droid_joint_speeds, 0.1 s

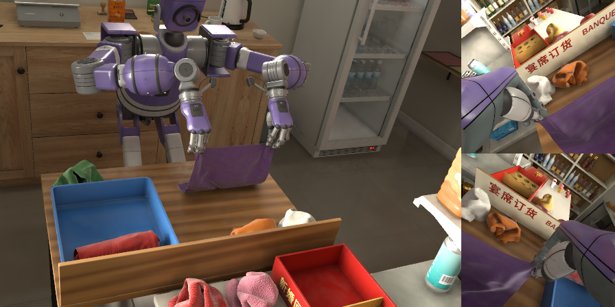R joints 128 31 -79 97 64 -86 66, 601 -58 209, 0 5 -100, 100 -1 0, 0, tips 13 41 125, 20 52 126, 4 50 126, -13 47 121. L joints 124 48 -73 100 67 -82 52, 601 179 208, -1 -5 -100, -100 0 1, 0, tips 12 -47 124, 22 -46 124, 4 -53 127, -13 -47 122. Torso joints 337. Base. Camera 1686 -533 927, -75 40 -52, 38 91 16

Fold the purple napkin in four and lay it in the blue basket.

[-0.07, -0.09, -0.04, -0.30, -0.07, 0.17, -0.16, 1.00, 0.000, 0.000, 0.000, 0.000, 0.000, 0.000, 0.000, 0.000, 0.000, 0.000, 0.000, 0.000, -0.05, -0.14, -0.05, -0.31, -0.06, 0.15, -0.14, 1.00, 0.000, 0.000, 0.000, 0.000, 0.000, 0.000, 0.000, 0.000, 0.000, 0.000, 0.000, 0.000, -0.014, 0.000, 0.000, 0.00]
